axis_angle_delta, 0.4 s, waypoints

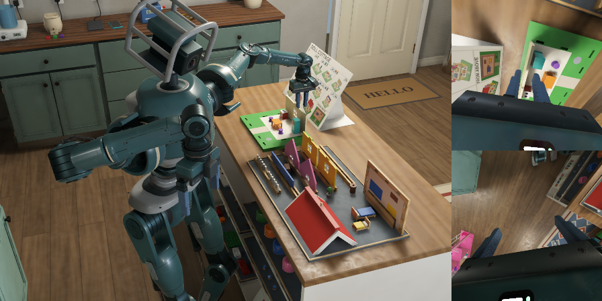R 365 -321 459, 0 0 -100, 0 100 0, 110. L 101 785 146, 1 0 -100, -62 -78 -1, 24. Base. Camera 973 -1088 1213, -48 69 -54, 83 56 -2

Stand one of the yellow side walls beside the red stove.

right position: 0.0 0.0 0.0
left position: 0.0 0.0 3.8; rotation: -0.12 0.87 0.47 0.1
base: 0.0 0.0 0.0
